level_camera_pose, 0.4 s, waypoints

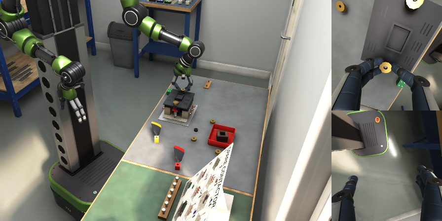R -409 844 1146, 3 100 -4, 77 -4 -64, 126, tips 0 -75 146, 12 74 147, -12 74 147. L 107 871 1407, 6 100 -1, -100 6 6, 15, tips 0 16 145, 12 -16 146, -12 -16 145. Base. Camera 1732, 1 58 81, 100 -2 0
R398711536503600496577496436126t500500500i500500500m500500500 L527718602506600499400506506015t500500500i500500500m500500500 B500500500

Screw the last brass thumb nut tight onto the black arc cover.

R398711536502600496577496436126 L527718602502600495463505593000t500486495i500512496m500510496
